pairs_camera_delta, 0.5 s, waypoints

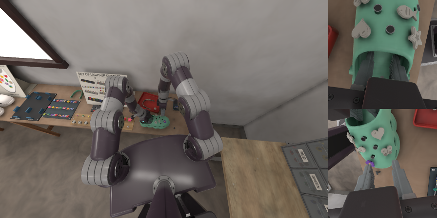R -7 24 847, -3 70 71, 7 -71 70, 34. L -104 100 911, 42 47 78, -8 87 -48, 30. Base. Head -13 61. Camera 897, 0 -48 -87

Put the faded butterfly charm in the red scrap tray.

R: position x=-8 y=-4 z=+11 rotation rx=-14.1 ry=-7.9 rz=+9.1 | L: position x=+0 y=+2 z=+4 rotation rx=+0.1 ry=+0.0 rz=+0.1 | base forward=+0 left=+0 turn_left=+0.0
